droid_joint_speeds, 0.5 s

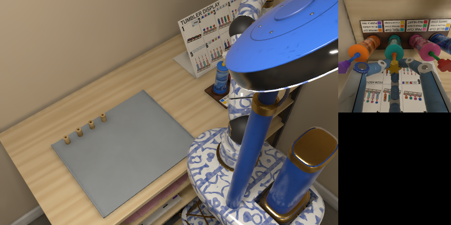R joints 35 52 -46 53 35 85 -129, 402 -484 1097, 1 -1 -100, 52 85 0, 19, tips 0 -17 145, 15 9 145, -16 10 145. Torso joints 594. Base. Camera -293 605 2084, 48 -38 -79, -64 -77 -2

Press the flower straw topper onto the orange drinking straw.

[0.00, -0.03, 0.00, -0.03, -0.02, 0.04, 0.01, 0.95, 0.000, -0.032, 0.015, 0.060, 0.020, 0.038, -0.060, 0.025, 0.043, -0.001, 0.000, 0.000, 0.000]
